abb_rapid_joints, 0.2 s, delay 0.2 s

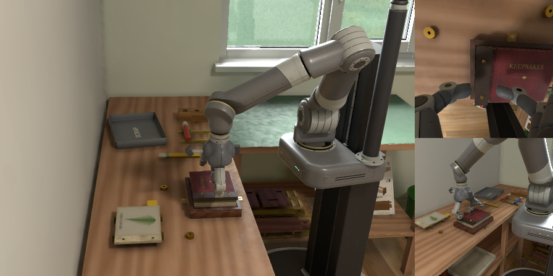R joints -83 39 -79 125 23 66 62, 454 105 98, -1 -8 -100, -18 -98 9, 42, tips 0 -34 158, 30 125 157, 0 31 160, -30 125 157. Torso joints 660. Base. Camera 918 1412 913, -28 -86 -42, -95 30 3
MoveAbsJ [-82.7,38.5,-79.2,124.7,23.0,65.8,61.9], vmax, fine, tool0;
g_MoveTo 41.7;
Set_thumb [0.0,-33.6,157.7];
Set_index [30.3,124.7,156.9];
Set_middle [0.0,31.4,160.1];
Set_ring [-30.3,124.9,156.6];
Set_torso [660.2];
Set_base [0.0,0.0,0.0];

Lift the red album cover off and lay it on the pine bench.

MoveAbsJ [-80.8,39.8,-76.7,125.4,25.9,63.6,61.3], vmax, fine, tool0;
g_MoveTo 42.2;
Set_thumb [0.0,-34.2,158.5];
Set_index [30.3,124.7,157.0];
Set_middle [0.0,31.7,160.4];
Set_ring [-30.3,125.3,156.2];
